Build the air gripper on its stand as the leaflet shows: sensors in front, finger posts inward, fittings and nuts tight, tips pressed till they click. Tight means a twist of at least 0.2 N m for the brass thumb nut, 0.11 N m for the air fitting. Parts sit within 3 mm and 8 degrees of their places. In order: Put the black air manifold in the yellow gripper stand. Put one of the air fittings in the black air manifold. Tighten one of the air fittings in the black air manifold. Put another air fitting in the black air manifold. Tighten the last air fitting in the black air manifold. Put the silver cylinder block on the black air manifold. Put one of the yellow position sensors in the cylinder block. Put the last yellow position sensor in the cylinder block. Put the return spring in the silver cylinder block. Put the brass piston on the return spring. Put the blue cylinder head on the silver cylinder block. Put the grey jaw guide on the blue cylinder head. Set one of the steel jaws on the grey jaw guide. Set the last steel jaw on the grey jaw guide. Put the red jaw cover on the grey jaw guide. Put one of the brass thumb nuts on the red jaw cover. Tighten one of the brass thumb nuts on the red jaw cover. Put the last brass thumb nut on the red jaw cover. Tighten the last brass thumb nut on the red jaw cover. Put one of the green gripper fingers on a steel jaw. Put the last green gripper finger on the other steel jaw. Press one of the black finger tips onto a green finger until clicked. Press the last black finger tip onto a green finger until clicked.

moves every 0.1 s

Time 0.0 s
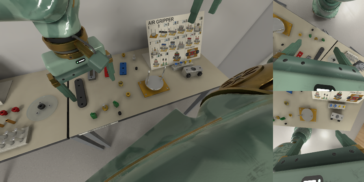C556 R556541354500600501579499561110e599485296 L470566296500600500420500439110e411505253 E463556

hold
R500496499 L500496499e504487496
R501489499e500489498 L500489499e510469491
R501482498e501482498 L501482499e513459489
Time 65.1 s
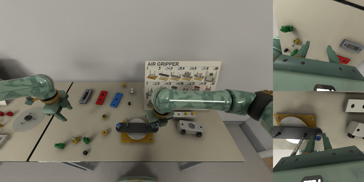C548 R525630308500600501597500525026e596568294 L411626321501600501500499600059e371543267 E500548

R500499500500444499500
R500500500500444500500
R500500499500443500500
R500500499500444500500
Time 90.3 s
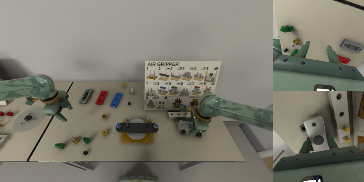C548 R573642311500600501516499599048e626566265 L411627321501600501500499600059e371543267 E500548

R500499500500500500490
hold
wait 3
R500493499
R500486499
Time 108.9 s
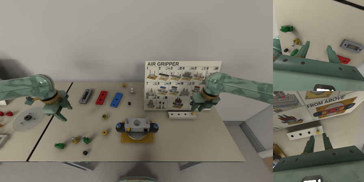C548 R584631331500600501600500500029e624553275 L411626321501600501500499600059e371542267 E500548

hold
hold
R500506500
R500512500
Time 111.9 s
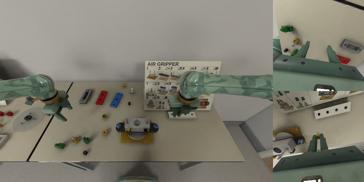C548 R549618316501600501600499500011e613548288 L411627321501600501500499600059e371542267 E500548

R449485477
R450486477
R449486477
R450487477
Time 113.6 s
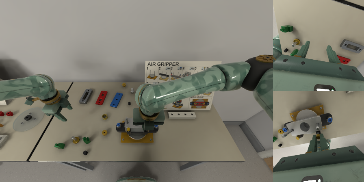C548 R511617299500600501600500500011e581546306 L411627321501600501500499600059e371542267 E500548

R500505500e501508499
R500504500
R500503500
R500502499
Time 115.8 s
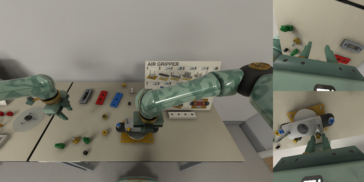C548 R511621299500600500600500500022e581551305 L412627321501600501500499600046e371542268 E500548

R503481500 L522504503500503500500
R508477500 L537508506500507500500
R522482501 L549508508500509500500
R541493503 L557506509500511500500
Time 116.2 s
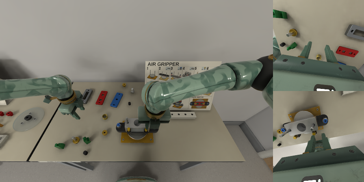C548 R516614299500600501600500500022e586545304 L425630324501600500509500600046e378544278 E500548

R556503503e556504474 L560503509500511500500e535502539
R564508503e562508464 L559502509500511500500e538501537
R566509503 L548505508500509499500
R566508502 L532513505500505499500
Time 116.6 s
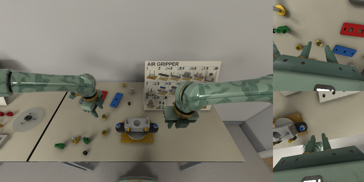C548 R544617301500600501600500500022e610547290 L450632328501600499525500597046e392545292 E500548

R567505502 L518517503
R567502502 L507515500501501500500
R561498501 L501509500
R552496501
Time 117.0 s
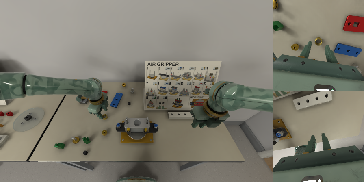C548 R568617302500600501600500500022e629546267 L453638328501600500526500596046e397549295 E500548

R538496501 L499500500
R525498501
R513499500500500500500
R505500499
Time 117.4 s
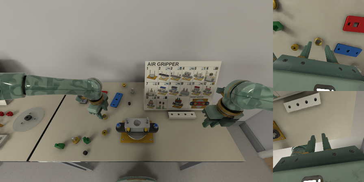C548 R580616302500600501600500500022e634544257 L453638328501600500526500596046e397550295 E500548

hold
R500500500
hold
L500503500
L500508500
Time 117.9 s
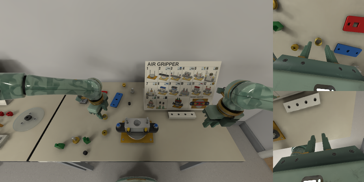C548 R581616302500600501600500500022e634544256 L453638328501600500526500596046e397550295 E500548

L500513500
L500516500
L500515500
L500511499
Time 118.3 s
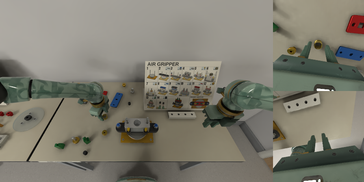C548 R581616302500600501600500500022e634544256 L453644328501600500526500596046e399554295 E500548

L500506499
hold
hold
L500499500500500500460
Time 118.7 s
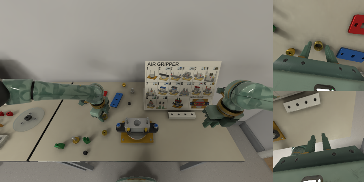C548 R581616302500600501600500500022e634544256 L453646328501600500526500596046e399555295 E500548

L500499500500500500460
L500499500500500500460
L500500500500500500490
L500500500500500500490
L500500499500500500490
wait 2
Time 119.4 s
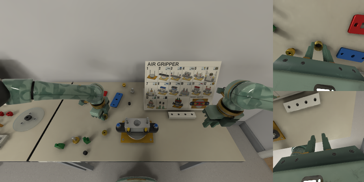C548 R581616302500600501600500500022e634544256 L453646328501600500526500596028e399555295 E500548

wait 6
L499500500
hold
hold
L500500499
L500499499
L500494499
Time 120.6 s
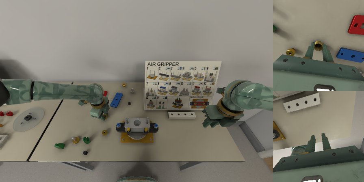C548 R581616302500600501600500500022e634544256 L453646328501600500526500596028e399555295 E500548

L500486498
L504474491
L510464482
L516462472499501500500
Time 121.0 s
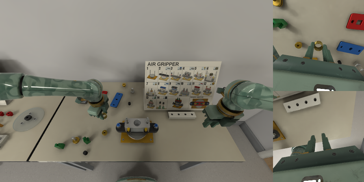C548 R581616302500600501600500500022e634544256 L456634323501600501526499596028e396549295 E500548

L521463465499502500500e501475503
L525467462499503500500e507476506
L528470461499504500500
L532472461499504500500
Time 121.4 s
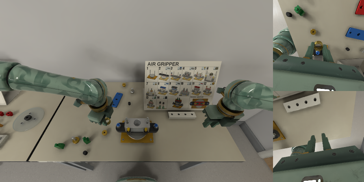C548 R581616302500600501600500500022e634544256 L467620307501600500531499595028e399539297 E500548

L535473462499505501500
L539475466499506501500
L543477473499507500500
L546481486499508499500
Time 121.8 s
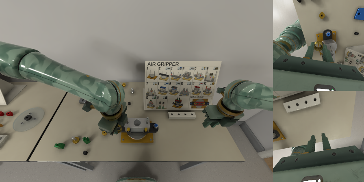C548 R581616302500600501600500500022e634544256 L483610295500600500539500592028e413531303 E500548

L546487500500509499500
L541498519500508500500
L533508531500507500500
L521517530500504499500
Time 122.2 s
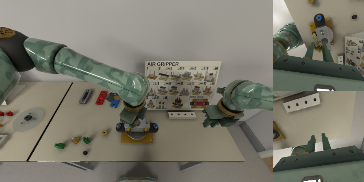C548 R580616302500600501600500500022e634544256 L499611303499600499549501587028e430531307 E500548

L510520521501502499500
L503518511
L501513504
hold
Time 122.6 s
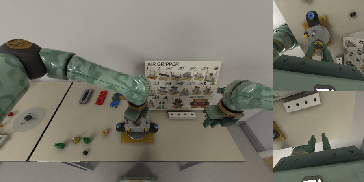C548 R581616302500600501600500500022e634544256 L501617307500600500550500587028e432538308 E500548

hold
L499500500
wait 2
L500501499
L500502499
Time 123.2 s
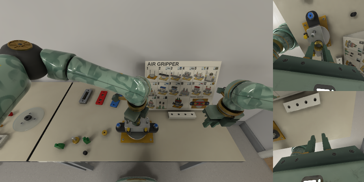C548 R581616302500600501600500500022e634544256 L501618307500600500550500587028e432538308 E500548

L500504500
L500505500
L500505499
L500504499
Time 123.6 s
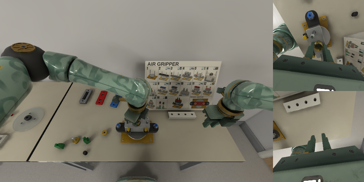C548 R581616302500600501600500500022e634544256 L501620307500600500550500586028e433540308 E500548

L500504500
L500504500
L500503500
L500502500
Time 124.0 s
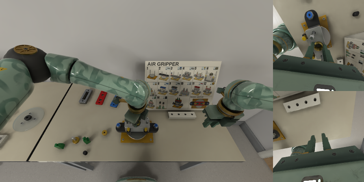C548 R581616302500600501600500500022e634544256 L501621307500600500550500587028e433541308 E500548

hold
L500500499
L500500499
hold
L500500500500500500515
L500500500500500500511
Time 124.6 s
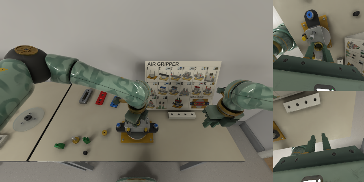C548 R581616302500600501600500500022e634544256 L501622307500600500550500587028e433541308 E500548

hold
hold
L500498499
L500491499
L499482499
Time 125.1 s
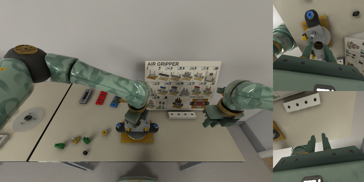C548 R581616302500600501600500500022e634544256 L501621307500600500550500587039e433540308 E500548

L496469496
L490460491500500500489
L475463487
L459473484
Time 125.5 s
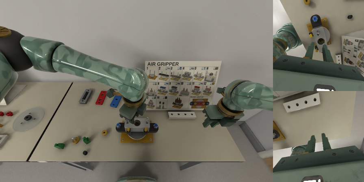C548 R580616302500600501600500500022e634544256 L496606304500600500550499586028e426530307 E500548

L445485484
L436494486
L433501488
L433506490
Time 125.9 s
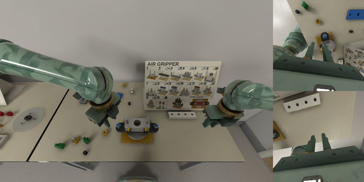C548 R581616302500600501600500500022e634544256 L471603298501600501550499587028e401527297 E500548

L434511492
L434515493499500501500
L436519494
L438524495
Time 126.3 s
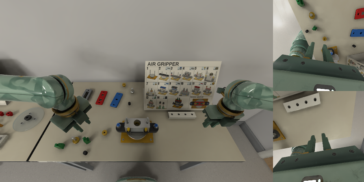C548 R581616302500600501600500500022e634544256 L444608296501600500550499586028e377534276 E500548

L442532496
L450537497
L465538498
L480534499
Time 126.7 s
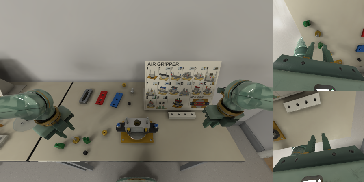C548 R581616302500600501600500500022e634544256 L424623295501600500550500587028e367542258 E500548

L491526499
L497517499500500500500
L499508499
hold
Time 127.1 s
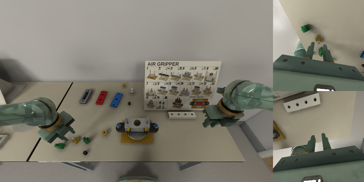C548 R581616302500600501600500500022e634544256 L422631295501600499550500586028e367545259 E500548

hold
hold
L501504500
L501510500
L500515500
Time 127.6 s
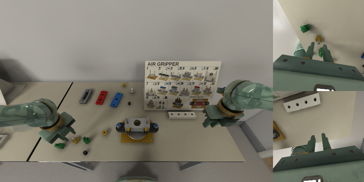C548 R581616302500600501600500500022e634544256 L422633295501600500550500587028e367546260 E500548

L500517500
L500516500
L500514500
L500510500
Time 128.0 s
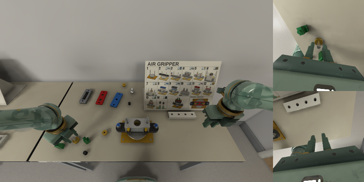C548 R581616302500600501600500500022e634544256 L422640295501600499550500587028e369548262 E500548

L500507500
hold
hold
hold
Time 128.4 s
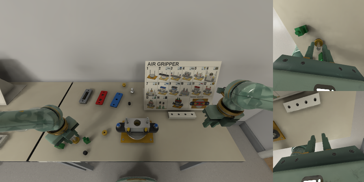C548 R581616302500600501600500500022e634544256 L422642295501600500550500587028e369549263 E500548

L500500500501500500472
hold
L500500499500500500500
hold
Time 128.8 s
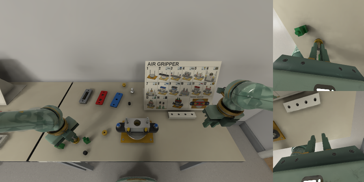C548 R581616302500600501600500500022e634544256 L422642295501600500550499587011e369549262 E500548

hold
hold
L500493500
L500485501
L502473505
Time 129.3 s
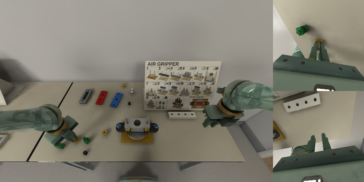C548 R581616302500600501600500500022e634544256 L422639295501600500550499587011e368548261 E500548

L506463511e499485501
L513459518e504482512
L522458522
L531461521
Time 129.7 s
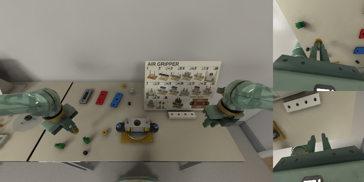C548 R581616302500600501600500500022e634544256 L427623302501600500550499587011e370541265 E500548

L538465517
L544469512
L547472508
L549475504
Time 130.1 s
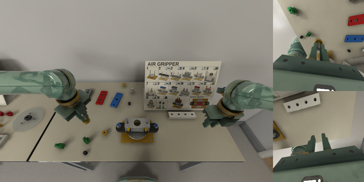C548 R581616302500600501600500500022e634544256 L445609308500600500550500587011e380534281 E500548

L550478500
L551480497
L551481496e542479528
L552483494
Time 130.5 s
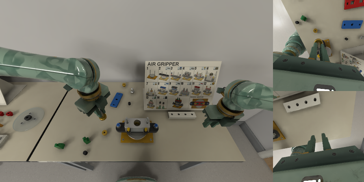C548 R581616302500600501600500500022e634544256 L466601307500600500550500586011e397526294 E500548

L553485493
L553488492
L552490494
L548497497
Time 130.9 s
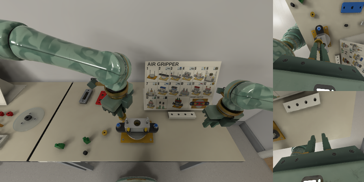C548 R581617302500600501600500500022e634544257 L488596304500600499550500586011e419520303 E500548

L542506500
L527521505
L513532510
L503534509
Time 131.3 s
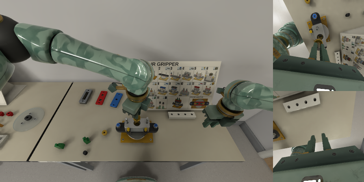C548 R580617302500600501600500500022e634544257 L501603306500600499550501587011e432526307 E500548

L499529505
L498521502
L499513500
L499506500
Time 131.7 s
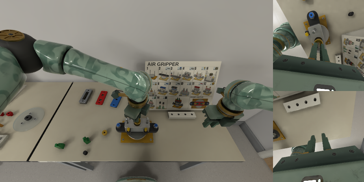C548 R581616302500600501600500500022e634544256 L501612307501600499550500586011e433533308 E500548

hold
hold
hold
L499501499
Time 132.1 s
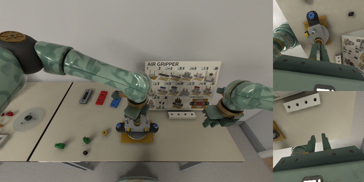C548 R581617302500600501600500500022e634544256 L501613307501600500550500586011e433533308 E500548

L499503499
L500504500
L500504500
L500504499
